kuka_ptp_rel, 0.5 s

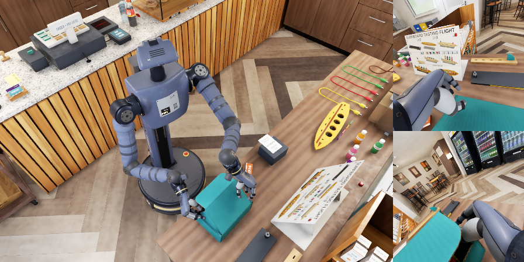R joints 15 14 -21 109 -18 -57 111, 640 -165 120, 77 50 -41, 54 -84 0, 0, tips 16 37 124, 16 52 126, 6 44 63, -10 43 56, -22 41 51. L joints 63 2 -47 74 9 -96 89, 697 27 176, 24 -26 -93, -73 -68 0, 14, tips 15 -26 124, 15 -67 126, 7 -44 74, -10 -40 66, -21 -39 60. Torso joints 683. Base. Camera 1026 -455 1349, -51 35 -78, 59 81 -2

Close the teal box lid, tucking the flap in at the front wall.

R: PTP_REL {A1 -0.05, A2 0.04, A3 0.04, A4 -0.05, A5 0.03, A6 0.11, A7 0.04}
R: GRIP(0.3)
R: SET_thumb({thumb_x -1.6, thumb_y -0.7, thumb_z 0.1})
R: SET_middle({middle_x 0.0, middle_y 1.0, middle_z 0.1})
L: PTP_REL {A1 4.56, A2 -3.54, A3 -9.31, A4 -7.79, A5 5.75, A6 2.86, A7 4.86}
L: GRIP(14.3)
